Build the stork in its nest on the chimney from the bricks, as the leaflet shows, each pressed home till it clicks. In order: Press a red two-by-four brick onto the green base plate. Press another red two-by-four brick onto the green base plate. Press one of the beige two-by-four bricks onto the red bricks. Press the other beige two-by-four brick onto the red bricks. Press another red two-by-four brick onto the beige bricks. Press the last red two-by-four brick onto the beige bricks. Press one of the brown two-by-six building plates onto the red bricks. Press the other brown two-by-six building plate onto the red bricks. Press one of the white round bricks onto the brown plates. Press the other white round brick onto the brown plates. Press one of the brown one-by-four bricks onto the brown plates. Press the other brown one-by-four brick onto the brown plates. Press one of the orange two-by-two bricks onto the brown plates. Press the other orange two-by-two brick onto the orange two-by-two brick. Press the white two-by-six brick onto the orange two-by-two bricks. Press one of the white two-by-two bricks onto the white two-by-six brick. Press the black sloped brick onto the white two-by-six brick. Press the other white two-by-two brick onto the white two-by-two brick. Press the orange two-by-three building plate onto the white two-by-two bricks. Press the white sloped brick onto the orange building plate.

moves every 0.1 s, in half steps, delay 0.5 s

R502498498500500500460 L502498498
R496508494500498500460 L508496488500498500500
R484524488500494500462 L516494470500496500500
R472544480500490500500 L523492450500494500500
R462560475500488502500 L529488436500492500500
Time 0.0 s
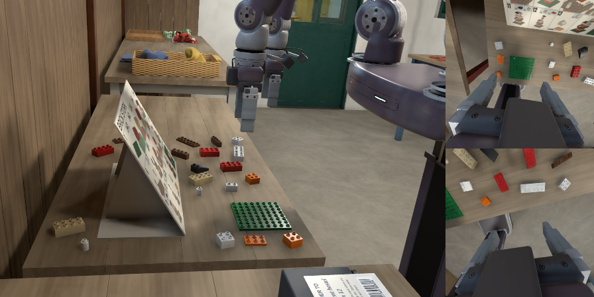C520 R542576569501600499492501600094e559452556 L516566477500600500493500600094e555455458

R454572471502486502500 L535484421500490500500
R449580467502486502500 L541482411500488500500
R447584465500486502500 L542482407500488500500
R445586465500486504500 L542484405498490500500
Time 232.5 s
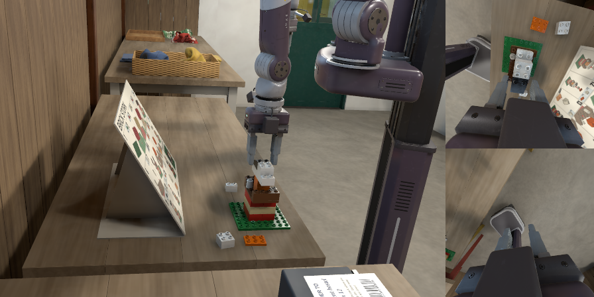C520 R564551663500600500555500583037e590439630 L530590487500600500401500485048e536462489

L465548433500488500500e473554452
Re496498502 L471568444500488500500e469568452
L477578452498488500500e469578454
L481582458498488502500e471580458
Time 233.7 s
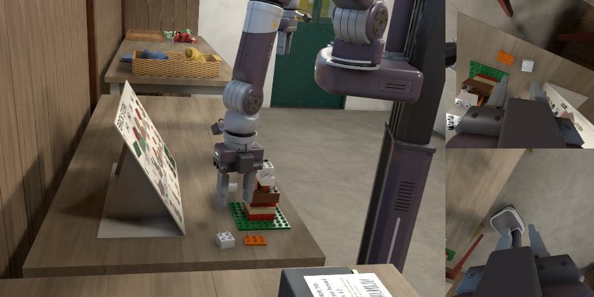C520 R564551663500600500555500583037e591439629 L512608453501600501406501466048e530488468

hold
hold
hold
L496512504
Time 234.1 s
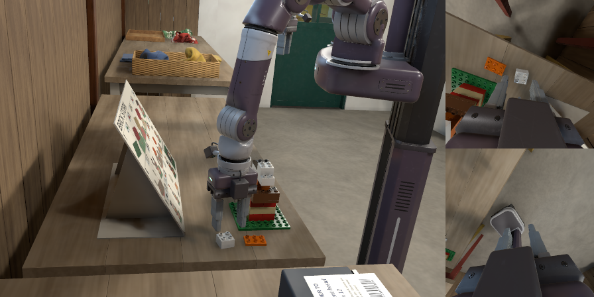C520 R564551663500600500555500583037e591439629 L510616450500600501407501463048e529495466

L494524504500502500500
L496532504
L500534502
L502526500
L502514500
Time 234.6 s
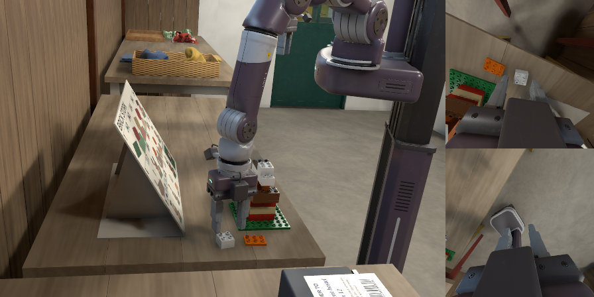C520 R564551663500600500555500583037e591439629 L510617450500600500407500463048e529495466

hold
L502500502
hold
hold
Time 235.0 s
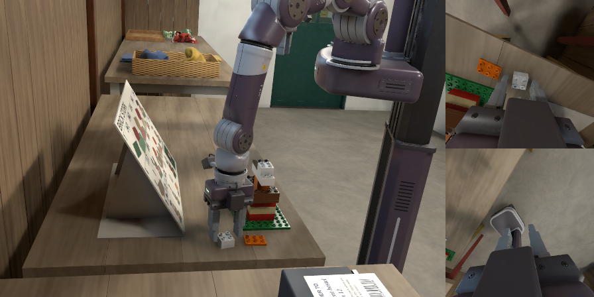C520 R564551663500600500555500583037e591439629 L509624451500600500407501464048e527502466

L502498500500500500460
L502498500500500500460
L500498500500500500461
hold
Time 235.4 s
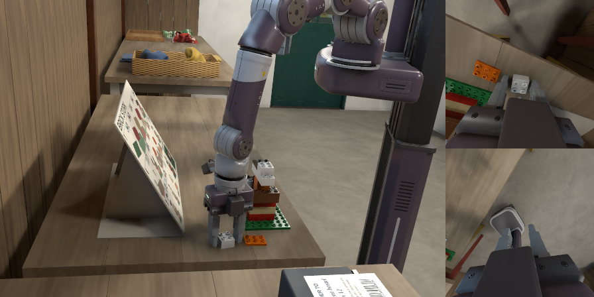C520 R564551663500600500555500583037e591439629 L509626451500600500407500464048e527504466

hold
hold
L502480502
L502458502
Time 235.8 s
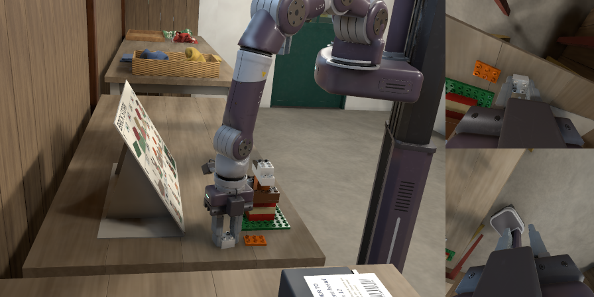C520 R564551663500600500555500583037e591439629 L509626451500600500407500464031e527504466

L504440504
L508428508
L512416514500502500500
L518410522500506500500
L525412532502510498500
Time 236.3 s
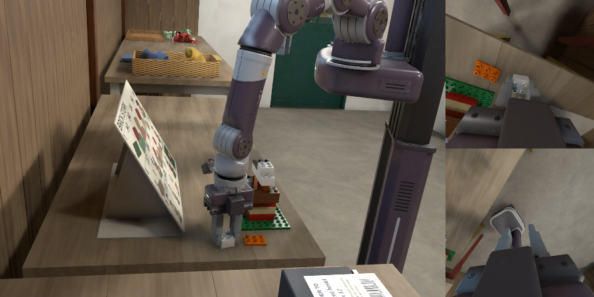C520 R564551663500600500555500583037e591439629 L509625451500600500407500464030e527503466

L531418540502514498500
L537426547502514498500
L543434555502514498500
L549450563502514498500
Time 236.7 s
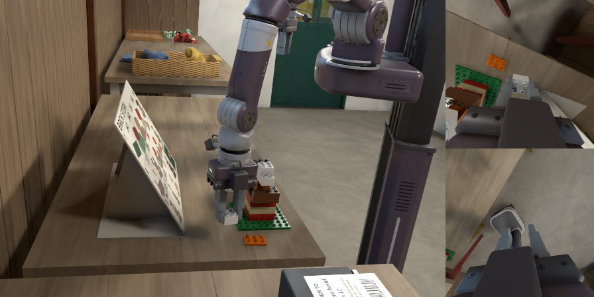C520 R564551663500600500555500583037e591439629 L510610452499600500406499465030e529488469

L553462567502514498500
L549480563500510498500
L543494553500508500500
L531504538502506500500
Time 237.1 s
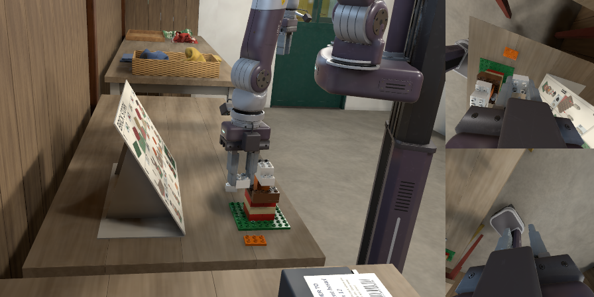C520 R564551663500600500555500583037e591439629 L518590462499600500403499474030e537466477

L518508522
L508506508
hold
hold
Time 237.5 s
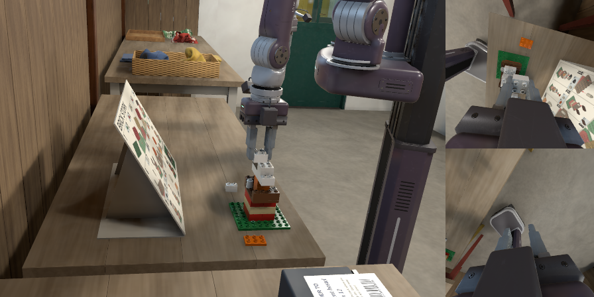C520 R564551663500600500555500583037e591439629 L528584475500600499401500483030e540458485

hold
hold
hold
hold
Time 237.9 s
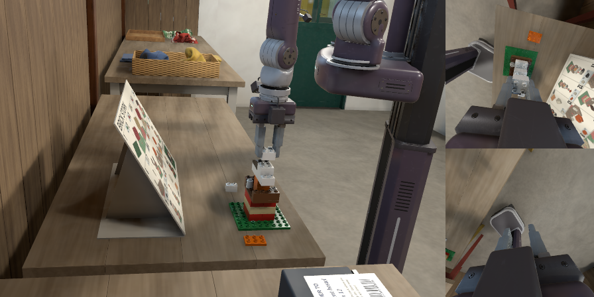C520 R564551663500600500555500583037e591439629 L532585479500600500401500485030e540459485

L500510502
L502522502
L502520502
L502510500
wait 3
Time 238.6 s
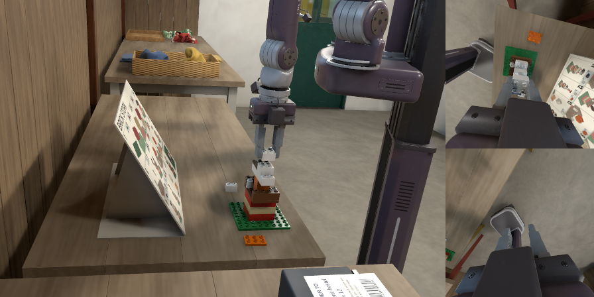C520 R564551663500600500555500583037e591439629 L531587480500600500401500485030e538461484

L500500500
hold
hold
L502510500
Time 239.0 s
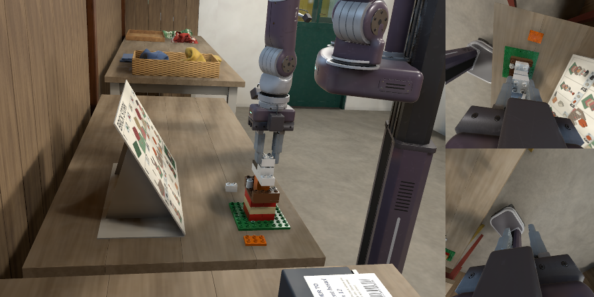C520 R564551663500600500555500583037e591439629 L532589480500600500401500485030e538463484

L502518502
L500516502
hold
L500506500
Re500502500 L500502500e494500496
Le494500498
hold
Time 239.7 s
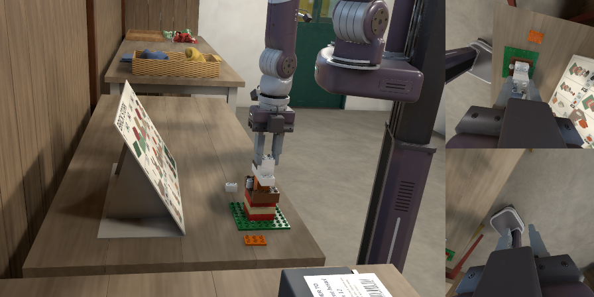C520 R564551663500600500555500583037e591439629 L532590480500600500401500485030e537464483

hold
L502500500
hold
L502502500500500500510
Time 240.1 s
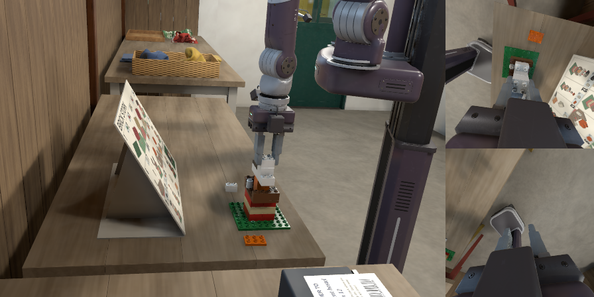C520 R564551663500600500555500583037e591439629 L531590479500600500401500485030e537463483

L502502500500500500509
hold
L500498500
hold
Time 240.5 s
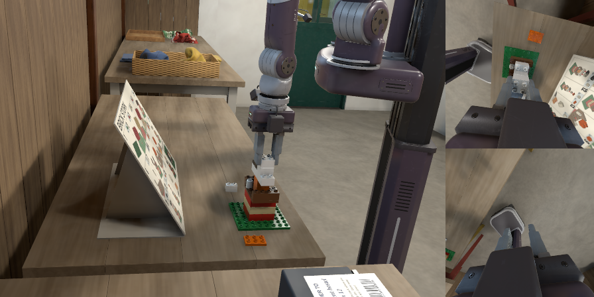C520 R564551663500600500555500583037e591439629 L531590479500600500401500485030e537463483

hold
hold
L502484500500500500508
L502466498
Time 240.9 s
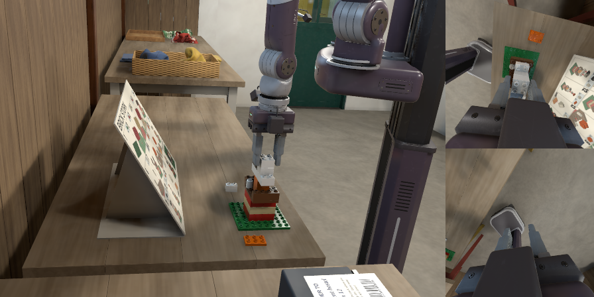C520 R564551663500600500555500583037e591439629 L532590479500600500401500485039e536464483

Re500498500 L500448490e538458521
L500442480500504500500e546456517
L499452458500522500500e538468499
L495474436500542500500
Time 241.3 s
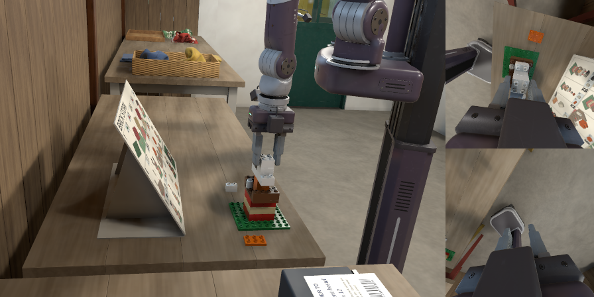C520 R564551663500600500555500583037e591439629 L531589479500600500401500485047e537462483

L493510428500562498500
L495540432500576498500
L497560442500582500500
L497570456498582500500
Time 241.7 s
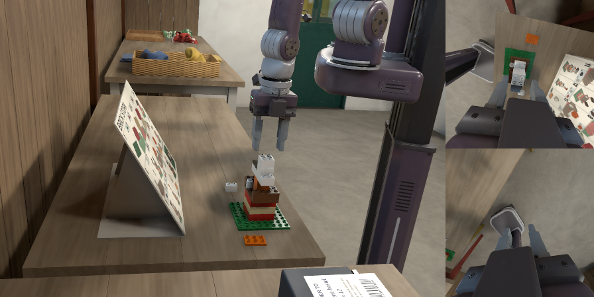C520 R564551664500600500555500583037e591439629 L531578475500600500400500492047e546454486

L499576468498582500500
L500580478498582500500
L502582486498582502500
L502582492498580502500
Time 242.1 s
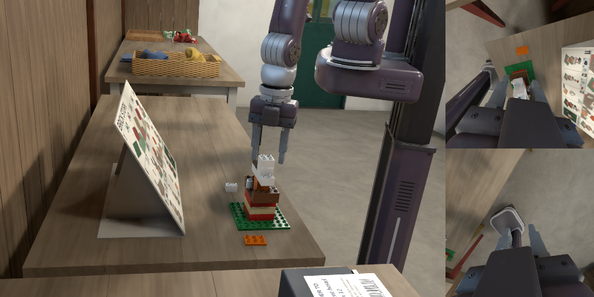C520 R564551663500600500555500583037e591439629 L530582462500600501407500537047e546458478

L502574496498568500500
L502560500498554500500
L502542502498530502500
L502526502
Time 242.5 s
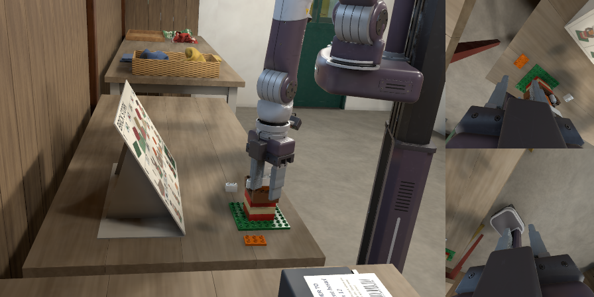C520 R564551663500600500555500583037e591439629 L529602455500600501452499588047e540477467

L502510500
hold
L502498502500500500500
hold
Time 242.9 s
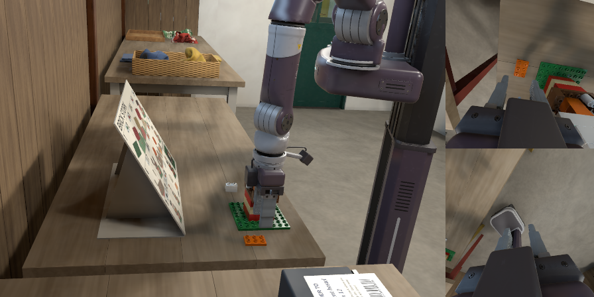C520 R564551663500600500555500583037e591439629 L529615454501600500490500600047e537490463

hold
hold
L498512500
L496526502500502500500
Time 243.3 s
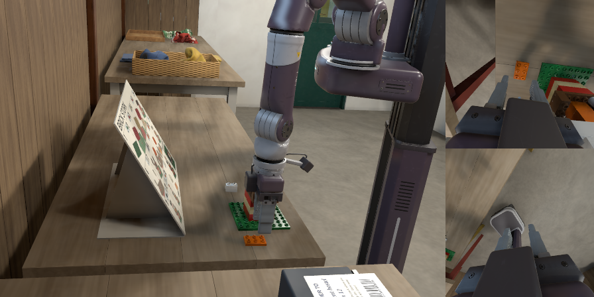C520 R564551663500600500555500583037e591439629 L529617454500600500491500600047e537491463

L500538504
L500542502
Re500498500 L502532500e504534504
L502516500e504518504
Le502506502
